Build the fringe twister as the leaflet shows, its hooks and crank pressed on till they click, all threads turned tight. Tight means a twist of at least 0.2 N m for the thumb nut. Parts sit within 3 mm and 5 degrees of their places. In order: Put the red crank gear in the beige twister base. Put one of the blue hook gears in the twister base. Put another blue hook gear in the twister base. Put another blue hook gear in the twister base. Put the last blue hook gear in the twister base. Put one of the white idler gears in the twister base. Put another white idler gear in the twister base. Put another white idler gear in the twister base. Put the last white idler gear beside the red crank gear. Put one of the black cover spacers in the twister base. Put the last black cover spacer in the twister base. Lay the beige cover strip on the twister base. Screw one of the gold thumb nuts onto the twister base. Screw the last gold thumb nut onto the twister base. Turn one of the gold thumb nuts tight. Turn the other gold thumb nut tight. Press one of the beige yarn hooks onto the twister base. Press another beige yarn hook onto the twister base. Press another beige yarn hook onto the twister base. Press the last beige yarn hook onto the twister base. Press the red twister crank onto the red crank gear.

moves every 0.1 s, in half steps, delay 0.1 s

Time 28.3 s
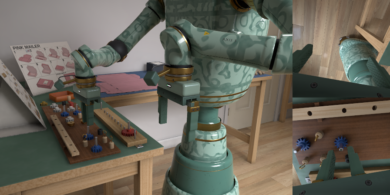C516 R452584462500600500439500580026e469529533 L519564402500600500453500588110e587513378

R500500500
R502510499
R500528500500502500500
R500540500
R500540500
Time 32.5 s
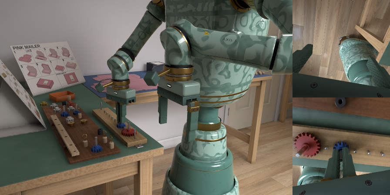C516 R479591485501600499425501566018e476539558 L519564402500600500453500588110e587513378

hold
R499494498
R501474497e497498495
R499450491
R490436466
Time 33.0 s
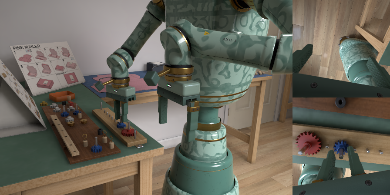C516 R479587485501600500425501566026e475539557 L519564402500600500453500588110e587513378

R479438437
R470460412500498500500
R467484403
R466496398
R468500397498498501500
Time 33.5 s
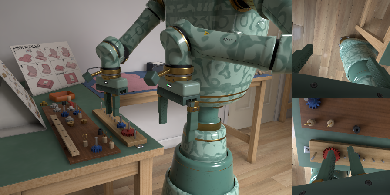C516 R472577466501600500424501565026e470533540 L519564402500600500453500588110e587513378

R468502397
R468508402498498501500
R475526423
R484542453
R492532479
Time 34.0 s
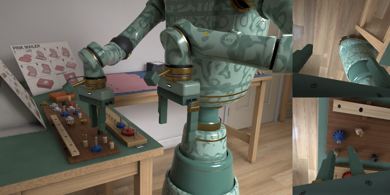C516 R464581442502600501424501564026e475525515 L519564402500600500453500588110e587513378

hold
hold
hold
R498520501
R497538499
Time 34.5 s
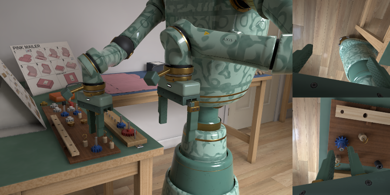C516 R463584441501600499423501564026e477524512 L519564402500600500453500588110e587513378

R497544499
R500536500498498501500
R501522502
hold
hold
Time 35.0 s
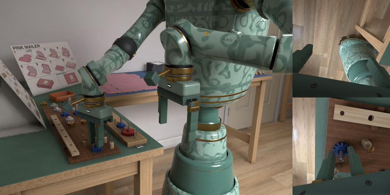C516 R463593441501600499423501564026e479525510 L519564402500600500453500588110e587513378

hold
R500500500500500500474
hold
hold
hold
R501484502
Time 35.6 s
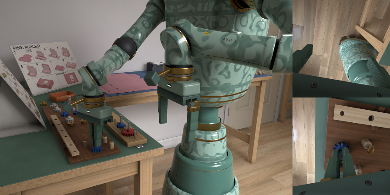C516 R463593441500600499423501564007e479525510 L519564402500600500453500588110e587513378

R501458502
R502436518
R503426543
R507438574
R510466598503502501500
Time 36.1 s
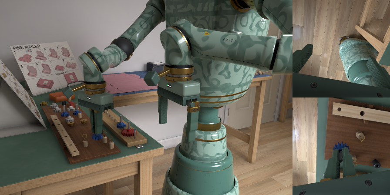C516 R463582444500600498423501564007e475526517 L519564402500600500453500588110e587513378

R515490614
R516500618
R515502616503502498500
R515502616
R516504615502502499500
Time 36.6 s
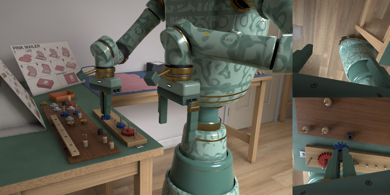C516 R467577469499600498424501564007e470533544 L519564402500600500453500588110e587513378

R515512614e510504612
R513528596e522508595
R507550564e531514563
R503552534e529516534
R501528513
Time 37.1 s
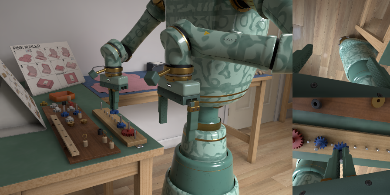C516 R471583497500600499424501565007e473535569 L519564402500600500453500588110e587513378

hold
hold
hold
R502504499
R502506499502502499500
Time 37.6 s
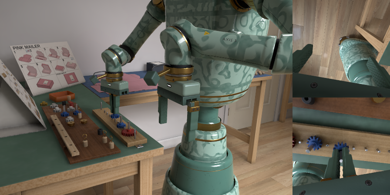C516 R471586498500600499424501565007e475536571 L519564402500600500453500588110e587513378

R503510501
R500512500
R500516500
R501516502
R501510502
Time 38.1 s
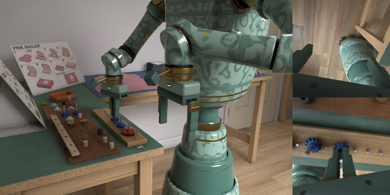C516 R471590498501600500425501566007e476537570 L519564402500600500453500588110e587513378

hold
hold
hold
R501500502500500500519
hold
hold
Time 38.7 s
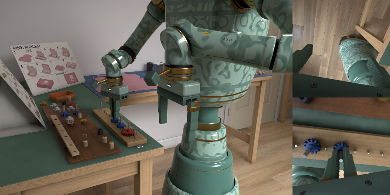C516 R471591498501600500425501566024e477538571 L519564402500600500453500588110e587513378

hold
R500486500
R500464500
R490442504
R474424514
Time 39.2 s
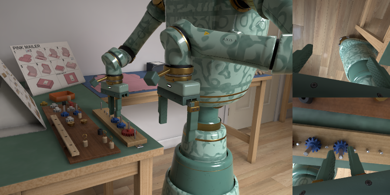C516 R471588498501600500425501566026e476537571 L519564402500600500453500588110e587513378

R450432529
R426458544
R411482554e490472544
R406494557
R408498556
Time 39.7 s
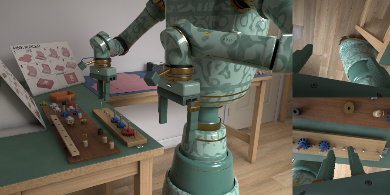C516 R457575507501600500425501566026e468527578 L519564402500600500453500588110e587513378

R409498555
R409502555500502500500
R411512554
R426528544
R454548529e513520494
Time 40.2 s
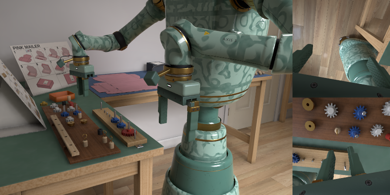C516 R433576521502600500425501567026e467522585 L519564402500600500453500588110e587513378

R480548513
R494526506
hold
R502500499
hold
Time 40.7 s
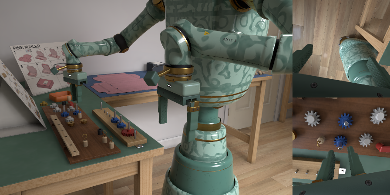C516 R426584526501600500425501567026e469525584 L519564402500600500453500588110e587513378

R501510497500502500500
R500528496498504501500
R500540496498506501500
R501542497
R500530500
